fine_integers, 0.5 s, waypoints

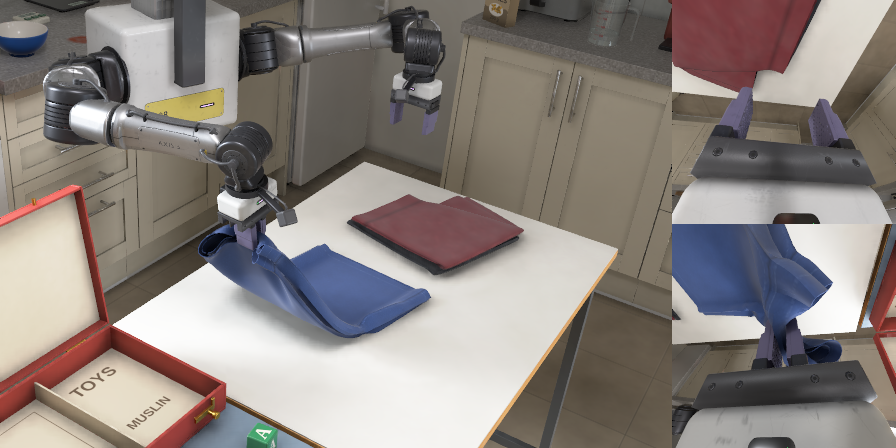R 656 -228 202, -3 14 -99, 23 -96 -15, 10. L 484 330 229, 0 0 -100, -97 -26 0, 71. Base. Camera 1677 -999 969, -63 60 -50, 65 76 8
65587,-22788,20241,-29756,-3556,242,970,48377,33023,22887,24888,-19170,-8,7066,0,0,0

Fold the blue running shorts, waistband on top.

65545,-22594,20373,-29749,-3547,249,596,48396,33025,22890,24889,-19170,-4,7066,-7,13,1
